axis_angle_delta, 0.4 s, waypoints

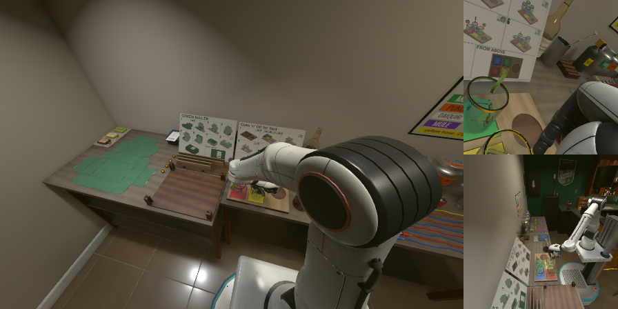R 502 128 130, 4 -7 -100, 65 -76 8, 6, tips 21 46 176, 22 85 178, 9 62 97, -14 59 86, -31 56 78. Base. Camera 21 177 817, 70 17 -69, 24 -97 0

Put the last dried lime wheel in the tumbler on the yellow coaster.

position: 0.0 -0.1 2.5; gripper: 0.7; thumb: 0.1 0.1 0.1; index: 0.0 0.0 -0.1; middle: -0.1 -0.1 0.8; ring: 0.0 -0.1 0.8; little: 0.0 -0.1 0.6
base: 0.0 0.0 0.0
